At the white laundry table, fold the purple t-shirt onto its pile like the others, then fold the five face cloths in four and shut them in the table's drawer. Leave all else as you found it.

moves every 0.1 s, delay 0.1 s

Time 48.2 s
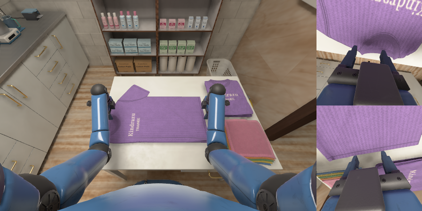C555 R580694372501600501501499600069e565643295 L427694374500600501499501400070e440643297 E500555

R500506528500500500500 L501507528
R500507522 L500507523
R500508518 L500508518
R500509516 L500508516
R500510515 L500510515
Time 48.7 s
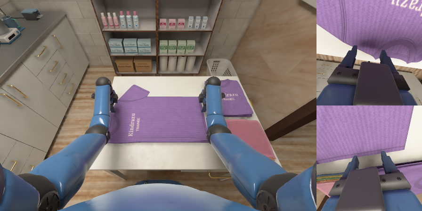C555 R581698386501600500501500600069e566633308 L427698387500600500499500400070e439633309 E500555

R500512514 L500512514
R500513513 L501513512
R500512511 L501513511
R500510508500500500500 L500511508
R500508504 L500508504
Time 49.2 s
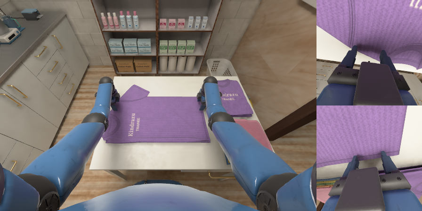C555 R581705393500600500501500600069e568622317 L428705394500600500499500400070e438623319 E500555

R500506501 L500506501
R500505500 L500504500
R500504500 L500504499
R500503499 L499503499
R500502500 L499502500
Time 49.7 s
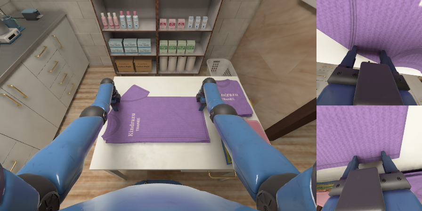C555 R581708393500600500501500600069e568619320 L428708395500600500499500400070e438620321 E500555

R500502499 L500502500
hold
hold
hold
R500501500500500500494 L500501499500500500492
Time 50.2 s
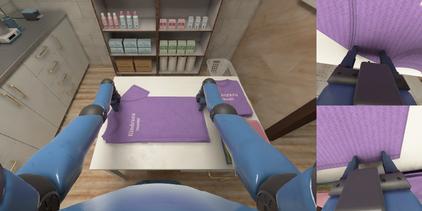C555 R581708393501600501501499600069e568619321 L427709395500600500499500400070e438619322 E500555

hold
hold
hold
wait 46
R500501500500500500492 L500502500500500500492
hold
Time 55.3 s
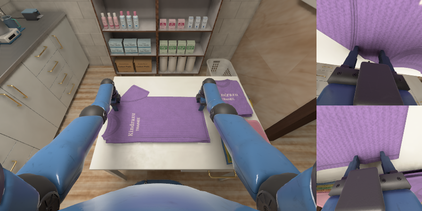C555 R581708394501600501501499600063e568618321 L427709395500600500499500400062e438620322 E500555

L500501500
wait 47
R500501500500500500492 L500501500500500500492
hold
hold
hold
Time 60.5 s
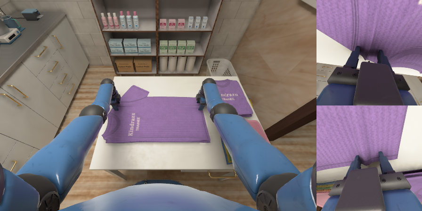C555 R581708394501600500501500600055e568618321 L427709395500600500499500400054e438620322 E500555

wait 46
R500501500500500500492 L500501500500500500492
hold
hold
hold
hold
